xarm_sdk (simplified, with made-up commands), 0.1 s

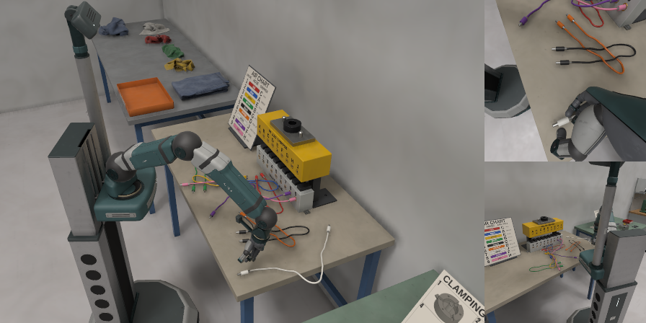R 511 -232 877, -56 -38 -74, 41 65 -64, 15, tips 17 26 106, 17 68 108, 7 43 74. Base. Camera 516 -1315 2060, 0 83 -56, 100 0 -1
arm.set_servo_cartesian([510.8, -231.8, 876.8, -139.0, -12.1, 137.6])
arm.set_gripper_position(132)
arm.move_thumb(17.0, 25.8, 106.4)
arm.move_index(17.0, 68.3, 107.8)
arm.move_middle(6.5, 43.2, 73.8)
base.move(0.0, 0.0, 0.0)

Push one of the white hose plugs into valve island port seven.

arm.set_servo_cartesian([505.0, -236.5, 876.5, -140.2, -3.5, 114.7])
arm.set_gripper_position(135)
arm.move_thumb(17.4, 25.4, 106.3)
arm.move_index(16.9, 68.4, 107.9)
arm.move_middle(6.6, 43.7, 73.2)
base.move(0.2, 0.0, 0.0)
